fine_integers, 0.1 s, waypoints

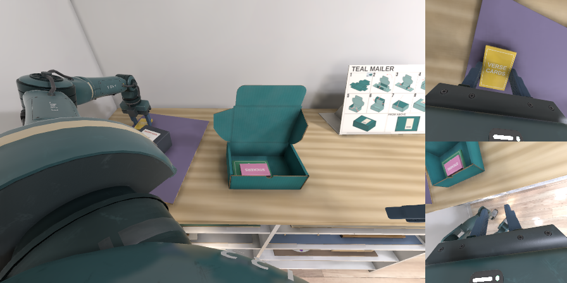R 454 -85 167, 7 45 -89, 69 -67 -28, 36. L 284 762 30, 9 11 -99, 66 -75 -2, 57. Base. Head 47 41. Camera 87 62 479, 51 55 -66, 73 -68 0
45363,-8501,16711,-25329,-9908,-3293,3563,28383,76151,3048,-28724,-10772,-1917,5748,0,0,0,8195,7181

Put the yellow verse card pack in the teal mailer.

45387,-8534,16738,-25326,-9908,-3300,3563,28201,74150,10946,-28785,-10571,-2025,5495,6,-69,3,8165,7181
